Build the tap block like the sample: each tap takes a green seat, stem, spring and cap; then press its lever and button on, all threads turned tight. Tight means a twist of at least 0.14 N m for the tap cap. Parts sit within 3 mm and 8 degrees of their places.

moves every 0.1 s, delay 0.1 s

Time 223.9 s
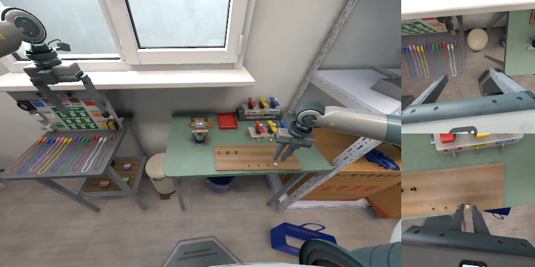C545 R595640340500600500597500474025e655559282 L386583363500600500600500509128e351535288

hold
hold
R500509499
R500519499
R500525499
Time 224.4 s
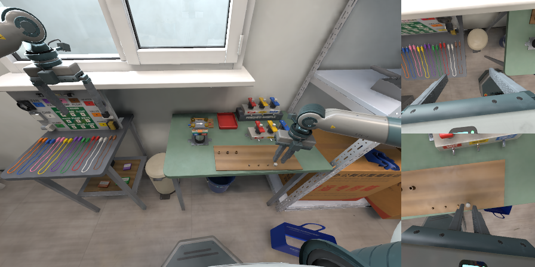C545 R594642339500600500596500473025e656560281 L386583363500600500600500509128e351535288

R500524499
R500516499
hold
hold
R499500499500500500475
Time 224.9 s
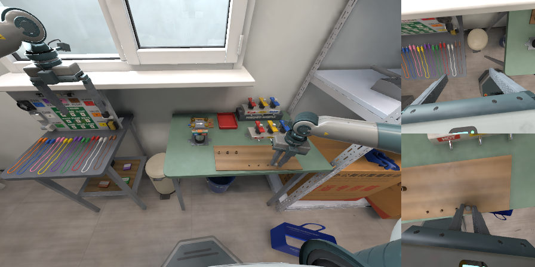C545 R594650339500600500596500473025e655562282 L386583363500600500600500509128e351535288

hold
hold
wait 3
R503488506
R508477514
R518470530e498489506
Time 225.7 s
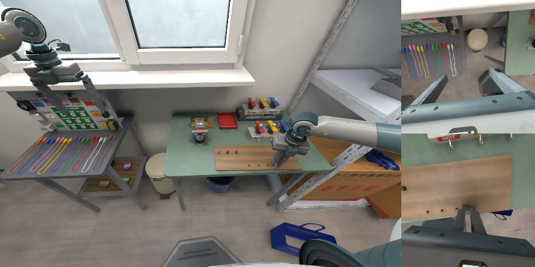C545 R595648339500600500596500473015e655561283 L386583363500600500600500509128e351535288

R526471545e494489513
R532473556e490491520
R534475561e488492525
R535475562e485492527
R535475562
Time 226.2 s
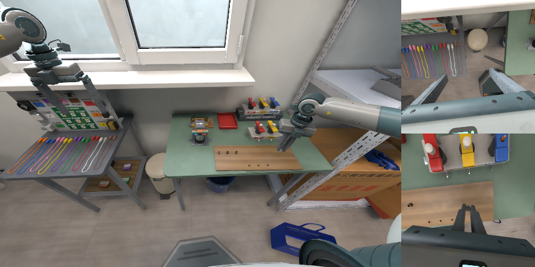C545 R605639356500600499596500473015e653558287 L386583363500600500600500509128e351535288

R535474562
R535475562
R533477560
R530481554
R522491540
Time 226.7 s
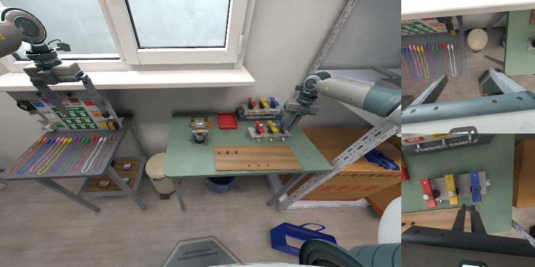C545 R619629381499600499596501473015e645555300 L386583363500600500600500509128e351535287

R514502525
R507506511
hold
hold
hold
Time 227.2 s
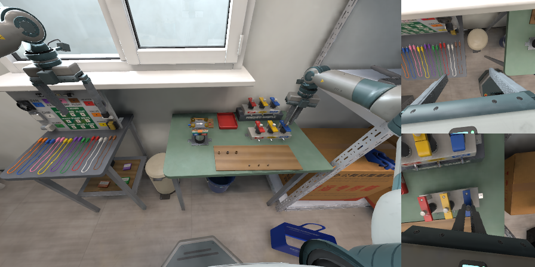C545 R626628392500600500596500473015e639556308 L386583363500600500600500509128e351535287

hold
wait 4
R499501498
R500503498
R500504499
R500504499
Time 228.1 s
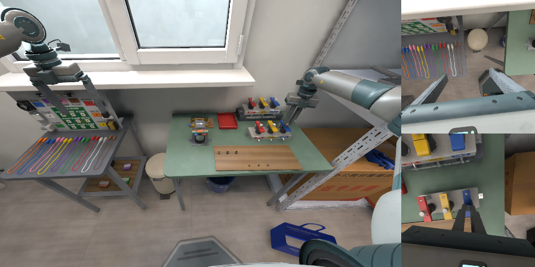C545 R626629392500600500596500473015e640556307 L386583363500600500600500509128e351535287

R500503499
hold
hold
hold
R499504499
R499510499
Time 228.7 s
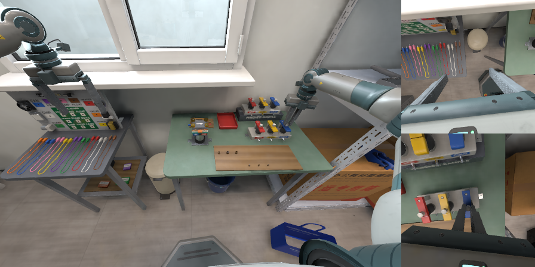C545 R626630392500600500596500473015e640557307 L386583363500600500600500509128e351535287

R499515499
R500520499
R500520499
hold
hold
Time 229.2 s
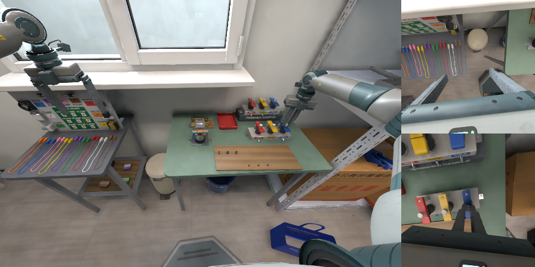C544 R626631393501600501596500473015e640558309 L386584363500600500600500509128e352535289

R501520498
hold
hold
R501510498
R501502498
R500498498
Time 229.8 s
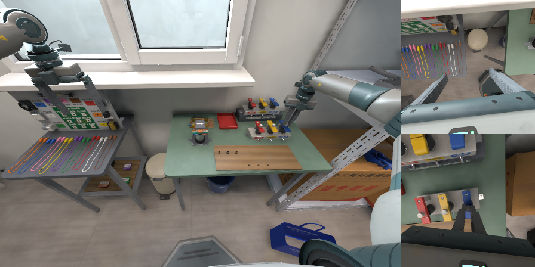C544 R626631393501600501596500473015e640558309 L386584364500600500600500509128e352535289

R500496498e499495502 Le500500500
R500495499
hold
hold
hold
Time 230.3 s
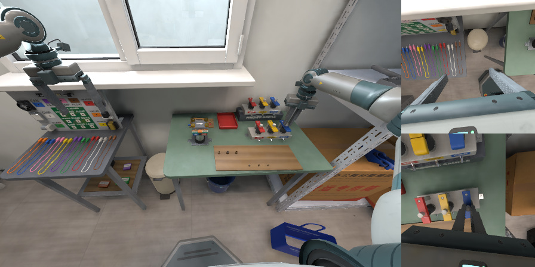C545 R626631392500600500596500473015e639556307 L386583363500600500600500509128e351535287

R499498498
R499499498500500500510
R500500498
R500499498
R500489497
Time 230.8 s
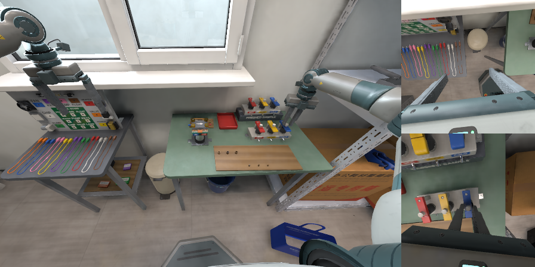C545 R626631392500600500596500473025e640556308 L386583363500600500600500509128e351535287

R500477492500500500520
R500466478
R501462463500500500519
R502462451
R502464444500500500518
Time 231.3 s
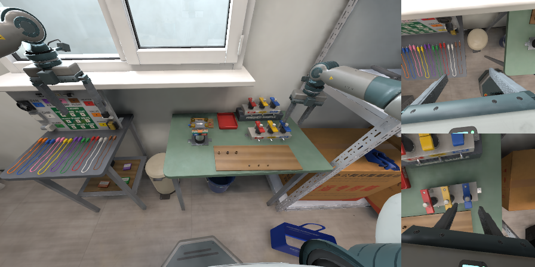C545 R626619383500600501596500473064e646552299 L386583363500600500600500509128e351535287

R502466442
R502467443499500500508
R501472452
R501479463
R500487477
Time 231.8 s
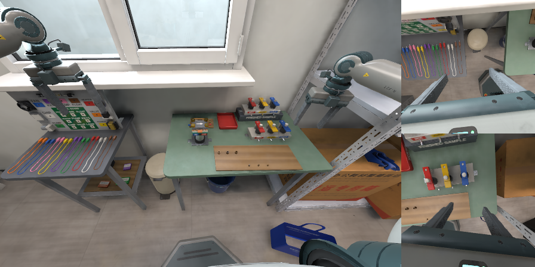C545 R626607362501600501596500473090e655551282 L386583363500600500600500509128e351535288

hold
hold
hold
hold
hold
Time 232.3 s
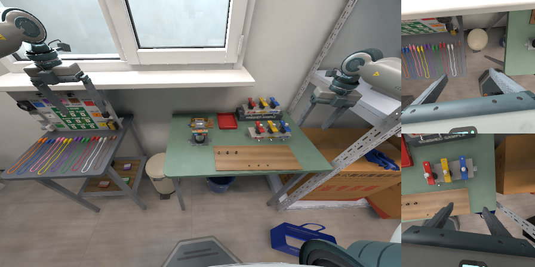C545 R626606360500600500596500473090e656551280 L386583363500600500600500509128e351535287

hold
hold
hold
hold
hold
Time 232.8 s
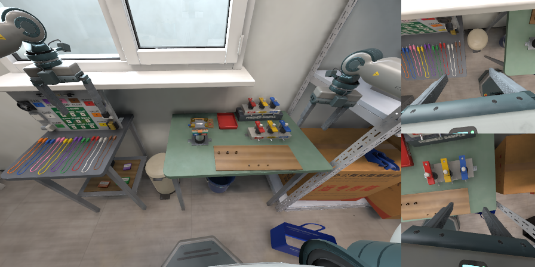C545 R626606360500600500596500473090e656551281 L386583363500600500600500509128e351535287

done
